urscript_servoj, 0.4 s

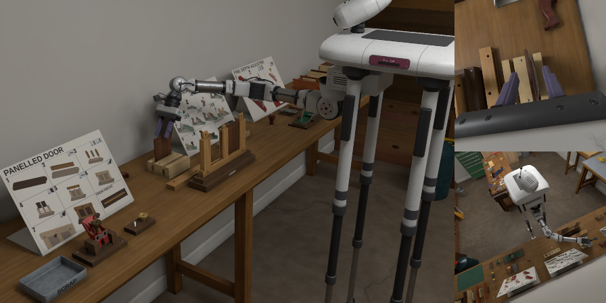R joints 8 89 -79 61 -76 72 -38, 847 370 160, 0 55 -84, 100 -1 0, 42. Torso joints 665. Base. Camera -450 1820 931, 51 -76 -41, -83 -55 0
servoj([0.1332, 1.5565, -1.3874, 1.0590, -1.3201, 1.2615, -0.6704])
rq_move(157)
set_torso([0.665])
set_base([0.000, 0.000, 0.0000])

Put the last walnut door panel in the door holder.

servoj([0.1392, 1.5172, -1.4094, 1.0695, -1.3392, 1.2254, -0.6812])
